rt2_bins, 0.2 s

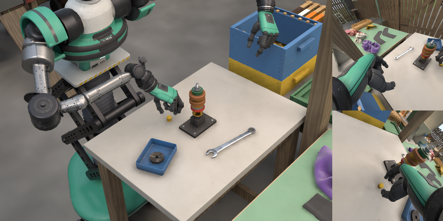R 399 33 870, -1 1 -100, 71 70 0, 34, tips 15 22 124, 24 71 125, 6 72 125, -10 40 66, -22 39 59. L 530 356 1035, -18 -38 -91, -91 42 0, 32, tips 15 -14 124, 15 -79 125, 7 -43 74, -10 -40 66, -21 -39 60. Base. Camera 1348 -825 1941, -57 51 -64, 70 71 -6

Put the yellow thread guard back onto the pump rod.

0 128 129 114 128 128 128 165 128 128 128 128 128 128 128 128 128 128 128 128 128 128 128 128 128 128 128 128 128 170 128 128 128 128 128 128 128 128 128 128 128 128 128 128 128 128 128 128
